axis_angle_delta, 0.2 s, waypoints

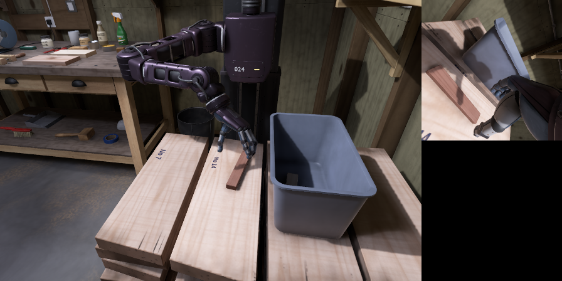R 494 -3 886, 32 -5 -95, 17 99 1, 69, tips 13 -2 104, 18 80 106, 3 80 106, -10 81 102, -23 80 90. Camera 1044 52 1262, -83 -18 -53, -19 98 -3

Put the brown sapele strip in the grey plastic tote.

position: -0.1 -0.3 -1.4; rotation: 0.73 0.15 -0.67 0.8; gripper: 7.0; thumb: 0.0 0.0 0.1; index: 0.0 0.0 0.0; middle: 0.0 0.0 0.0; ring: 0.0 0.0 0.0; little: 0.0 0.1 0.0
